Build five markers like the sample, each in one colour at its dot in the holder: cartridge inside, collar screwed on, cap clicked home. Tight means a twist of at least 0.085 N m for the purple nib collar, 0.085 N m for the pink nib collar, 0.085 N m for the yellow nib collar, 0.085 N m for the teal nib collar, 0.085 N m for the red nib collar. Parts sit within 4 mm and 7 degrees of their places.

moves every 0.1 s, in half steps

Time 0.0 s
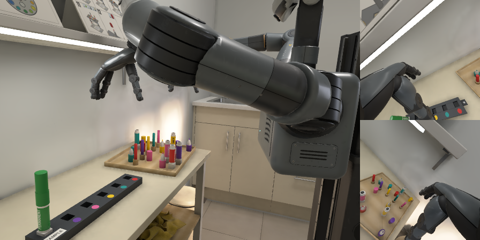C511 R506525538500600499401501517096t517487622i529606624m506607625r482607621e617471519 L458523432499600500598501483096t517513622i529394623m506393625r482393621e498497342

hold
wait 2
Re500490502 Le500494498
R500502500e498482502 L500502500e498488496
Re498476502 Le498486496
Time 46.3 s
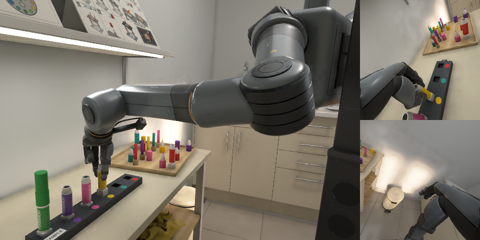C511 R613525575500600500430500572096t517487622i529606623m506607625r482607621e684437501 L451573413499600504546504411011t517469623i525441624m506441624r486457556e535513342

L498510502
L500512502500502498500
L500510500
L500508500
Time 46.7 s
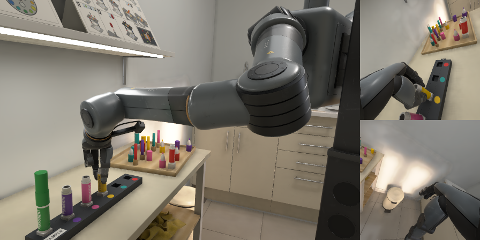C511 R613525575500600500430500572096t517487622i529606623m506607625r482607621e684437501 L451575413500600504546503411011t517469623i525441624m506441624r486457556e534513342

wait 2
Lt501480493i499511496m500511495
L500502500t500493498i500504499m500504498
Lt500501500i500499500m500499500
Lt500501500i500499500m500499500
L500500498t500501500i500498500m500498500
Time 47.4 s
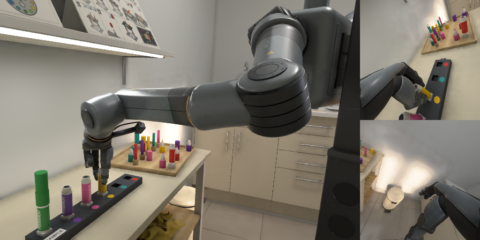C511 R613525575500600500430500572096t517487622i529606623m506607625r482607621e684437501 L451576413500600503545503411016t517471623i525439625m506439625r486457556e534513343

L500496498t500502500i500498500m500498500
L500482500t500505500i501493500m500494500r500501502
L498462502t500508500i501491500m500490500r500501505
L500444504t500505500m500492500r500501505
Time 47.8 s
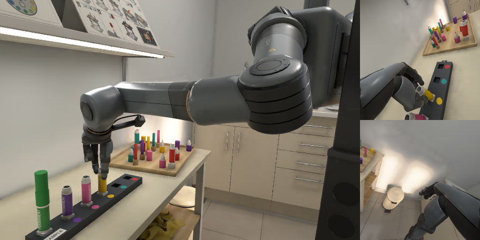C511 R613525575500600500430500572096t517487622i529606623m506607625r482607621e684437501 L451570413500600504545503411030t517477623i526431625m506431625r487458560e534512342

L499434508m500496500r500501505
L502440526500498500500r500501505
L503454546500496502500r500501504
L501468574500496502500r500501503
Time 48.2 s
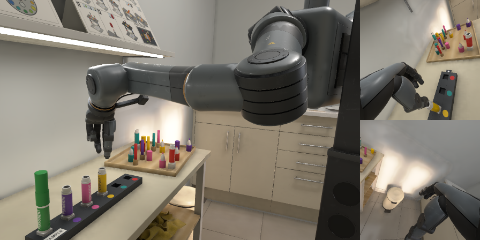C511 R613525575500600500430500572096t517487622i529606623m506607625r482607621e684437501 L451558421499600503547504412033t517478623i526429625m506429625r487459565e532509341

L502482594500494502500
L503494606502492502500
L505502609504492502500
L507504607504490504500
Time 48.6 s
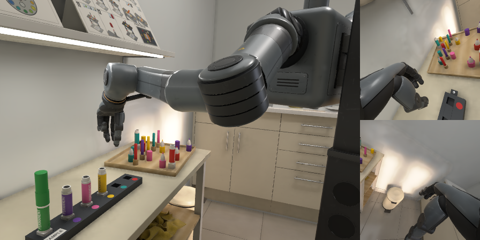C511 R613525575500600500430500572096t517487622i529606623m506607625r482607621e684437501 L452557444497600504552505415033t517478623i526429625m506429625r487460566e520511348

L507504607502488504500
L505506609502488504500
L505506611504490504500
L505506611504490504500
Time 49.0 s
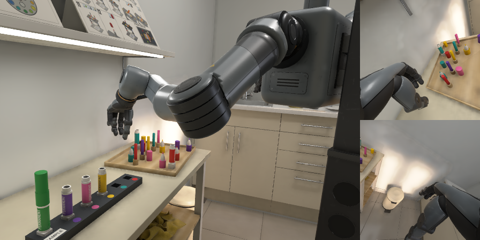C511 R613525575500600500430500572096t517487622i529606623m506607625r482607621e684437501 L453558464495600505558507419033t517478623i526429625m506429625r487460566e509520361

L505506609502488504500
L507506609502488506500
L507506611502488506500
L505506611502488504500
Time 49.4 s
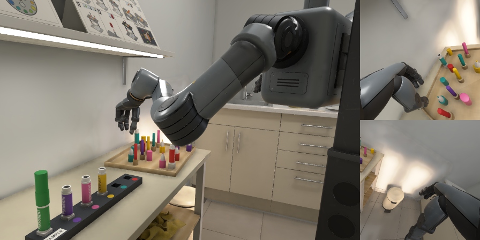C511 R613525575500600500430500572096t517487622i529606623m506607625r482607621e684437501 L454559491490599505566510426033t517478623i526429625m506429625r487460566e502530382

L505506609502490504500
L507506609502490504500
L507506609502490504500
L505506605502492502500
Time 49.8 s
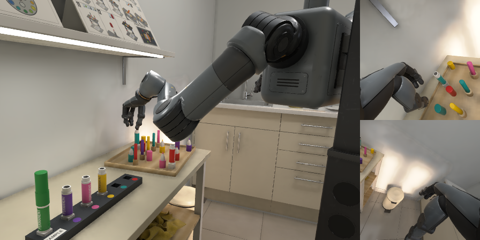C511 R613525575500600500430500572096t517487622i529606623m506607625r482607621e684437501 L455560512488599505571512431033t517478623i526429625m506429625r487460566e499534406

L506506597502494502500
L505506578500496502500
L504506556500498502500
L502504528
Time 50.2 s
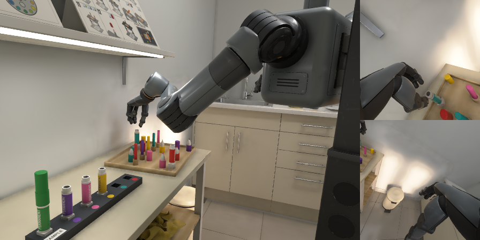C511 R613525575500600500430500572096t517487622i529606623m506607625r482607621e684437501 L456561530486599505573513433033t517478623i526429625m506429625r487460566e500532424

hold
L500500498
hold
L500504500
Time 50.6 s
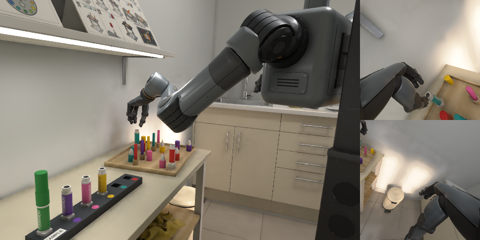C511 R613525575500600500430500572096t517487622i529606623m506607625r482607621e684437501 L456561530486599505573514433033t517478623i526429625m506429625r487460566e500532424

L500516500
L500532498
L500546498502500500500
L502554498
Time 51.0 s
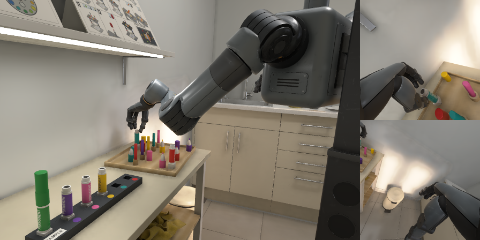C511 R613525575500600500430500572096t517487622i529606623m506607625r482607621e684437501 L456567530486599505573514433033t517478623i526429625m506429625r487460566e502534424

L502546500
L500534500
L500518500
hold
